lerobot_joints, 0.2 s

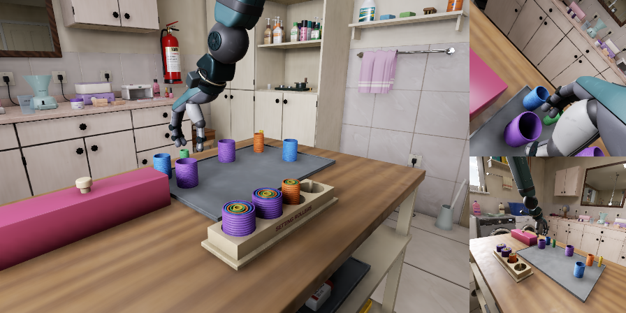R joints -7 61 93 -11 -1, 671 90 112, 0 -1 -100, 99 13 0, 51, tips 15 14 125, 23 80 125, 6 80 125. Torso joints 808. Camera 138 417 274, 72 -62 -30, -66 -75 -2
{"j1.pos": -7.1, "j2.pos": 61.1, "j3.pos": 93.0, "j4.pos": -11.1, "j5.pos": -0.6, "grip.pos": 53, "thumb_x.pos": 15.4, "thumb_y.pos": 13.8, "thumb_z.pos": 124.6, "index_x.pos": 23.4, "index_y.pos": 79.8, "index_z.pos": 125.4, "middle_x.pos": 6.4, "middle_y.pos": 79.7, "middle_z.pos": 125.0, "t1.pos": 807.7}

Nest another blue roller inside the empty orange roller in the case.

{"j1.pos": -7.8, "j2.pos": 66.6, "j3.pos": 79.0, "j4.pos": -2.6, "j5.pos": -0.4, "grip.pos": 53, "thumb_x.pos": 15.5, "thumb_y.pos": 13.5, "thumb_z.pos": 124.6, "index_x.pos": 23.4, "index_y.pos": 80.0, "index_z.pos": 125.4, "middle_x.pos": 6.4, "middle_y.pos": 79.8, "middle_z.pos": 125.0, "t1.pos": 807.7}
